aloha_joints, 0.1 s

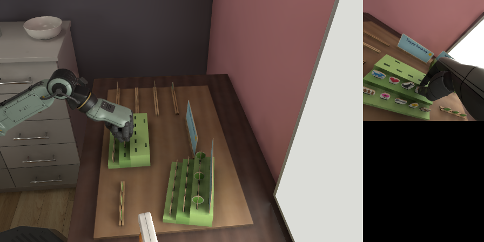R joints 46 -4 122 -8 -75 13, 411 -353 81, 9 -10 -99, 51 -85 13, 0, tips 20 48 148, 22 64 150, 8 54 75, -14 52 68. Torso joints 719. Base. Camera -143 -947 797, 65 43 -63, 58 -82 3
[0.798, -0.062, 2.129, -0.143, -1.304, 0.219, 0.00, 0.020, 0.048, 0.148, 0.022, 0.064, 0.150, 0.008, 0.054, 0.075, -0.014, 0.052, 0.068, 0.719, 0.000, 0.000, 0.000]

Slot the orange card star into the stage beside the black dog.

[0.798, -0.068, 2.116, -0.144, -1.286, 0.222, 0.00, 0.021, 0.059, 0.145, 0.024, 0.054, 0.146, 0.008, 0.054, 0.075, -0.014, 0.052, 0.068, 0.719, 0.000, 0.000, 0.000]
